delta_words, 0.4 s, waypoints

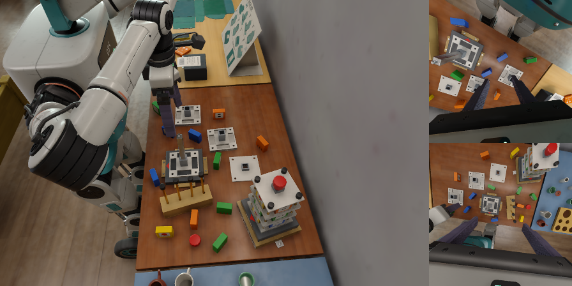R -120 536 516, 0 100 0, 9 0 -100, 128. L -161 713 760, 8 99 13, -64 -5 77, 64. Base. Camera 931, -1 79 61, 100 1 0

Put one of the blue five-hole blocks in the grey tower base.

R right 0 L left 43 down 144 near 3 tipaway 3 ccw 22 tipright 6 B500500500
